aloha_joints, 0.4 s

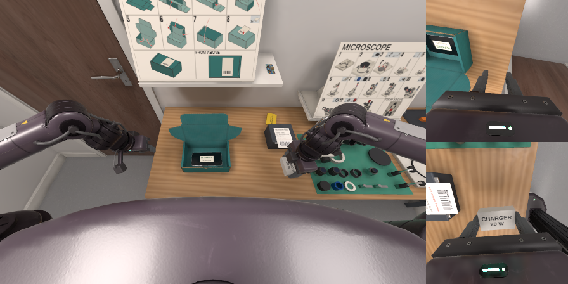R joints 88 81 -106 128 -76 -12 42, 326 -313 111, 0 0 -100, -100 -7 0, 74. L joints 48 82 -59 132 -69 -17 135, 384 269 146, 26 -13 -96, -1 99 -14, 39. Torso joints 754. Base. Head 0 60. Camera 121 -1 668, 50 0 -87, 0 -100 0
[0.834, 1.439, -1.029, 2.301, -1.196, -0.292, 2.359, 0.36, 1.544, 1.409, -1.857, 2.241, -1.323, -0.201, 0.738, 0.67, 0.754, 0.000, 0.000, 0.000, -0.002, 1.046]

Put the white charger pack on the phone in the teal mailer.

[0.833, 1.443, -1.029, 2.304, -1.194, -0.292, 2.359, 0.36, 1.593, 1.017, -1.893, 2.150, -1.304, -0.154, 1.056, 0.66, 0.754, 0.000, 0.000, 0.000, -0.003, 1.046]
